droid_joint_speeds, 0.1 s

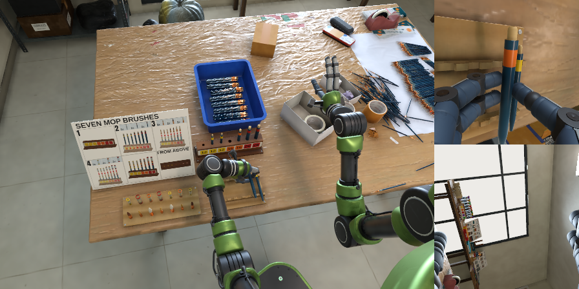R joints 25 4 131 0 -70 0, 598 -462 1159, 88 -41 26, -23 11 97, 126, tips 0 -75 146, 12 74 147, -12 74 147. L joints -21 24 70 69 -92 89, 524 -133 822, -12 -47 -88, -38 -79 48, 8, tips 0 13 145, 12 -12 146, -12 -12 147. Torso joints 583. Base. Camera 195 296 1912, 41 -32 -85, -57 -82 3

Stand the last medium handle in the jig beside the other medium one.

[0.00, 0.00, 0.00, 0.00, 0.00, 0.00, 0.00, 0.000, 0.000, 0.000, 0.000, 0.000, 0.000, 0.000, 0.000, 0.000, -0.02, -0.18, 0.55, -0.20, 0.27, -0.15, 1.00, 0.000, 0.000, 0.000, 0.000, 0.000, 0.000, 0.000, 0.000, 0.000, 0.000, 0.000, 0.000, 0.00]
